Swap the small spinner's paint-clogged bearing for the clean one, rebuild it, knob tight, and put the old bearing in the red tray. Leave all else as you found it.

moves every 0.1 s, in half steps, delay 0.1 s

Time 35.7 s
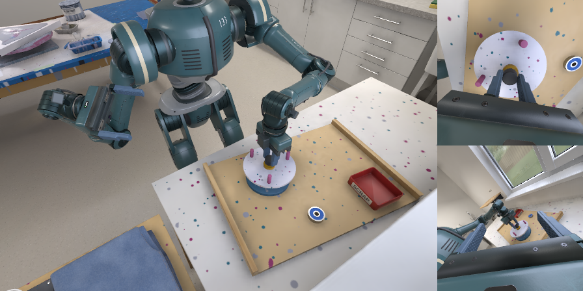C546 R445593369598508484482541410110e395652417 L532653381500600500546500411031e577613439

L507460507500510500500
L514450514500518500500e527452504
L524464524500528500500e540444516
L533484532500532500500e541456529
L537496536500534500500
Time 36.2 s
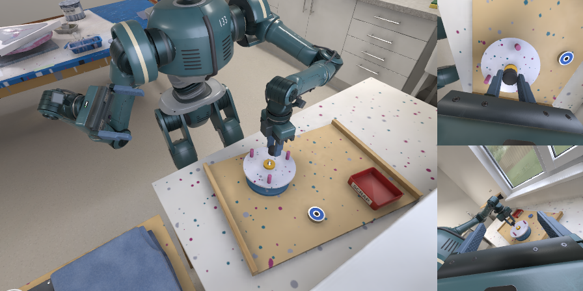C546 R445592369598508484482541410110e395651417 L535644384500600500534500406031e582604440

L539500538500534500500
L539502540501536501500
L540500539500536500500
L540500539501534499500
L539500540501534499500
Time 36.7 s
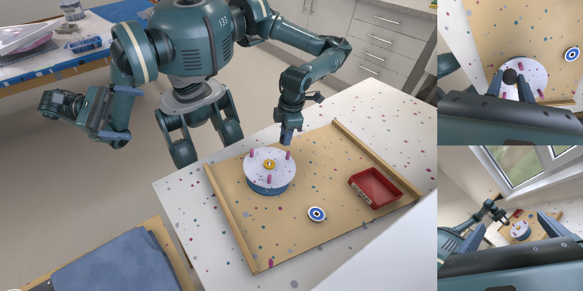C546 R445592369598508484482541410110e395652417 L546643394500600499501499400031e591601453

L539500538500534500500
L539502538500534500500
L536508535500534500500
L532512531500534500500
L529520528501534499500
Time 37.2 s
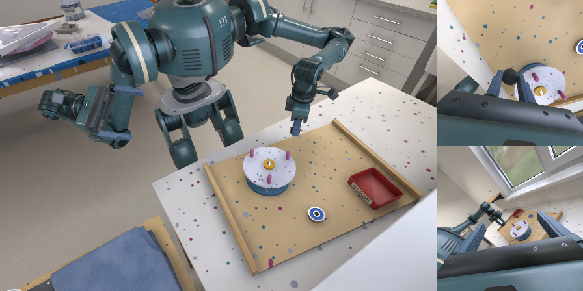C546 R445592369598508484482541410110e395652417 L557644405500600500469500405031e598599467

L526532525501534499500
L520556522500534500500
L516578515500534500500
L510592510500534500500
L503590503500530500500
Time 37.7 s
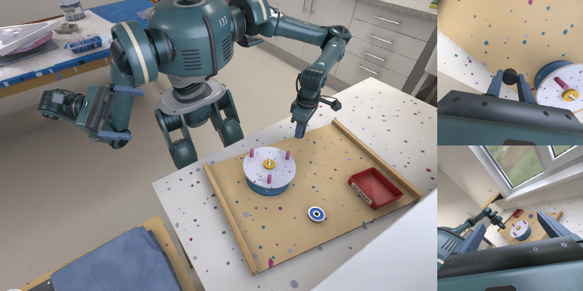C546 R445592369598508484482541410110e395652417 L563657411500600500440500420031e599602477

L500570500499522501500
L499548499497512500500
L499532501499506499500
L500522500
L500510500
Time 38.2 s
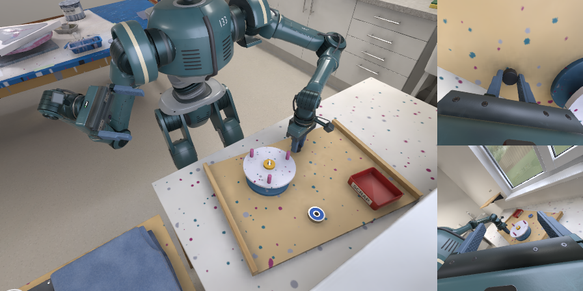C546 R445592369598508484482541410110e395652417 L563674412500600500426500432031e597609478

hold
hold
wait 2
L500500500
hold
hold
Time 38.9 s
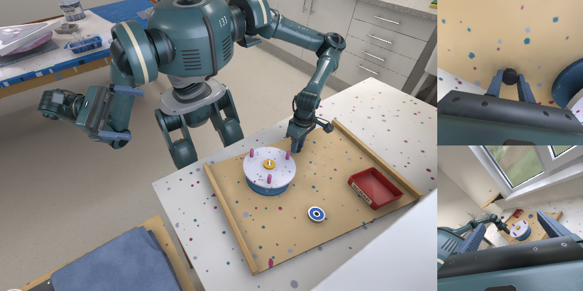C546 R445593369598508484482541410110e395652417 L563674412500600500426500433031e597609478

hold
L501500499500500500511
hold
hold
L500500500
L500492500
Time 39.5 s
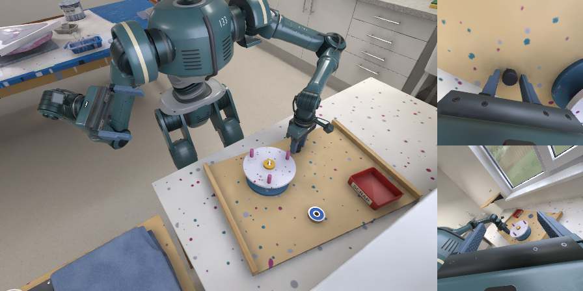C546 R445592369598508484482541410110e395652417 L563674412500600500426500433042e597609478

L500474500499504501500
L500448500497510500500
L499422499496514499500
L496406493493518499510
L486406483491520497500
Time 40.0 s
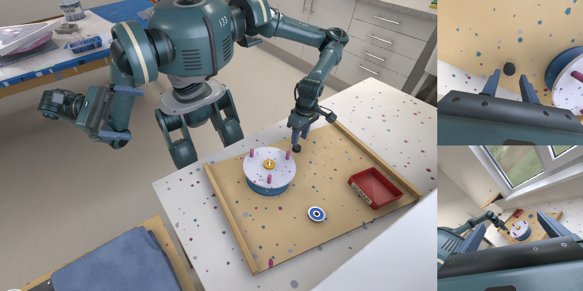C546 R445592369598508484482541410110e395652417 L563661411501600497421498439042e599604479

L477422475491524497500
L473450471490528499500
L471474472489532497500
L470486468487532496500
L465492464487532496500
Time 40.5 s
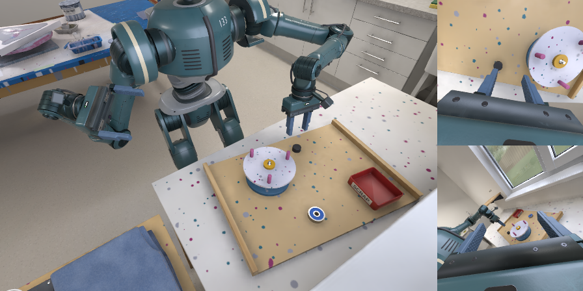C546 R445592369598508484482541410110e395652417 L557646405501599488409496459052e599599473

L461496460487532499500
L458500460487532499500
L457502458486532497500e487500462
L457502458487532496500
L457500458489532497500
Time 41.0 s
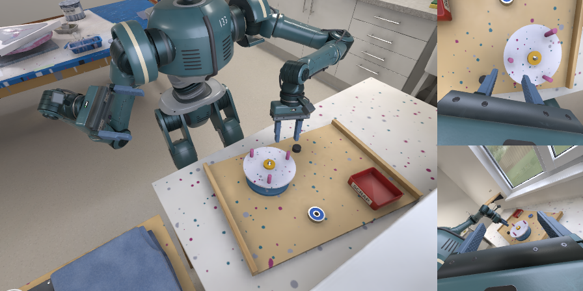C546 R445592369598508484482541410110e395652417 L545645393498597475400496493052e596600464

L457502458487532499500
L457500458486532497500
L458500462489530497500
L467500468490524499500
L477502478493516499500
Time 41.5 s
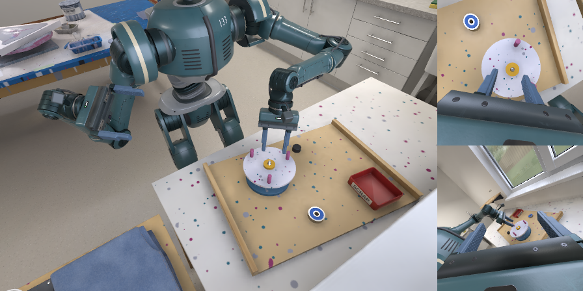C546 R445593369598508484482541410110e395651417 L534645382491594466403499523052e592602454

L487502490496508499500
hold
hold
hold
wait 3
L501516499
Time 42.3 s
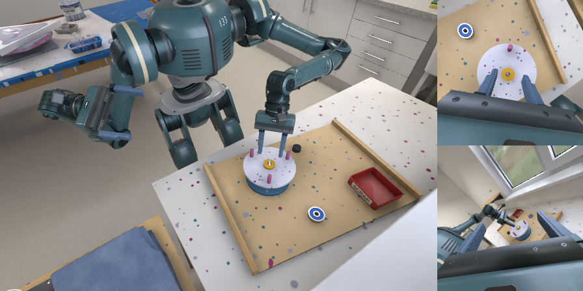C546 R445592369598508484482541410110e395652417 L532645380490593464404500528052e590602452

L501534499
L500544500
L501546501
L500538500
L500526500
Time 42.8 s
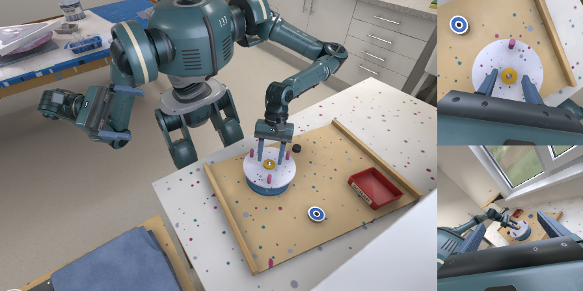C546 R445592369598508484482541410110e395652417 L532655380490593464404500528052e590607453

L500512500
hold
hold
L499500501500500500474
hold
L500500500
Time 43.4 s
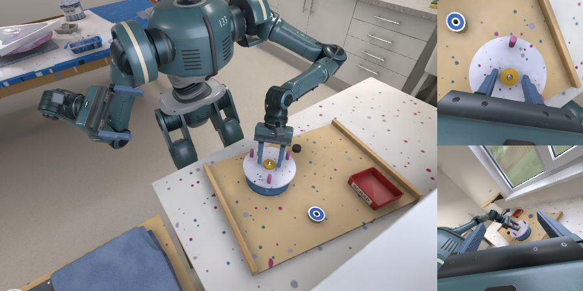C546 R445592369598508484482541410110e395652417 L532657380490593464404500528047e589608454

hold
hold
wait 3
R514514486499498507460 L500488500
R531532468497496517460 L500476500
R546546453496494524460 L500470500
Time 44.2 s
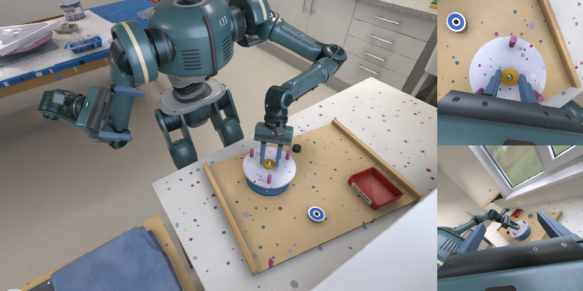C546 R446594367598510484482540410107e395651416 L532656380490593464404501528037e589608453

R556554443495494528460 L503464500
R561558442493494530460 L520452505501494501500
R566558447493492530460 L541444515501488501500
R571556452495492531464e498474436 L570462526500484500500
R576556456493494533500e505472432 L594488532500480500500
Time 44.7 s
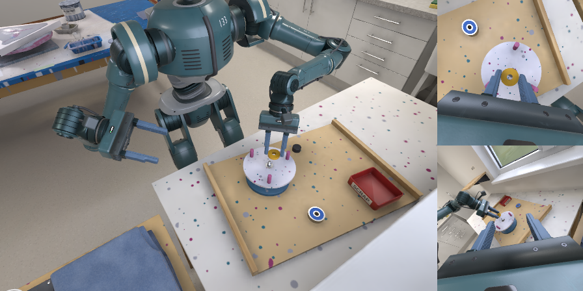C546 R462608354594534491480530407062e391646404 L536644381491593464403500523037e592602455

R579554465493494533500e512472431 L604500536500478500500
R580552472495494531500e523472430 L605502538500476500500
R585550479493494530500e538476431 L602508538500476500500
R587548487493492530500e553478434 L598520537500476500500
R588542499495492531500e568480435 L583548530501478499500
